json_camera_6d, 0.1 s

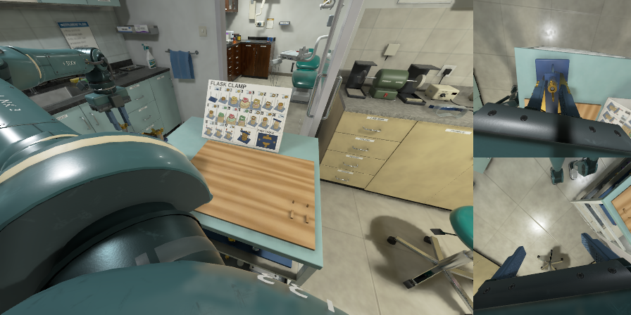R 428 175 88, 0 76 65, -64 -50 59, 110. L -422 -121 614, 0 77 64, 45 -57 69, 28. Base. Head 50 40. Camera 515, 0 -76 -65
{"right": {"position": [0.428, 0.175, 0.088], "rotation": [-0.770, 0.413, -0.485, -0.638, -0.500, 0.586], "gripper": 0.110}, "left": {"position": [-0.422, -0.121, 0.614], "rotation": [-0.892, -0.288, 0.349, 0.453, -0.570, 0.685], "gripper": 0.028}, "base": [0.000, 0.000, 0.000], "head": [0.880, 0.706]}

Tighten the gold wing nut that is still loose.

{"right": {"position": [0.428, 0.175, 0.088], "rotation": [-0.770, 0.413, -0.485, -0.637, -0.500, 0.586], "gripper": 0.110}, "left": {"position": [-0.421, -0.121, 0.615], "rotation": [-0.891, -0.289, 0.349, 0.453, -0.571, 0.685], "gripper": 0.028}, "base": [0.000, 0.000, 0.000], "head": [0.879, 0.706]}
